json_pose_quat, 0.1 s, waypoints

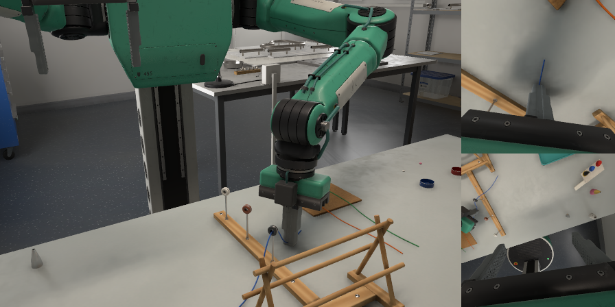R 634 -213 339, 0 0 -100, 0 -100 0, 110. L 678 76 16, 6 -8 -100, 77 64 0, 0. Camera 1224 -208 414, -89 29 -36, 32 95 -3
{"right": {"position": [0.634, -0.213, 0.339], "rotation": [0.000, -1.000, 0.001, 0.001], "gripper": 0.110}, "left": {"position": [0.678, 0.076, 0.016], "rotation": [0.043, 0.423, 0.905, -0.022], "gripper": 0.000}}

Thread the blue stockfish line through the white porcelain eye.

{"right": {"rotation": [0.000, -1.000, 0.000, 0.001]}, "left": {"position": [0.659, 0.088, 0.073], "rotation": [0.041, 0.423, 0.905, -0.022]}}
